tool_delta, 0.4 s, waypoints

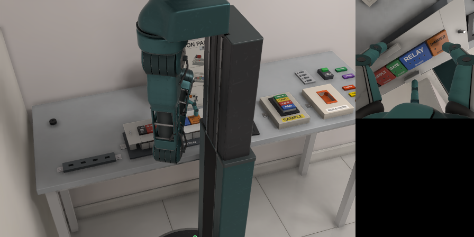R -20 1071 1289, 13 99 4, 72 -7 -70, 130, tips 0 -74 152, 63 36 152, -64 37 152. Base. Camera 1159, -1 64 77, 100 2 0

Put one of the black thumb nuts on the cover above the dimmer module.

R473446483502496494472t500513500i486491500m513492500 B500500500
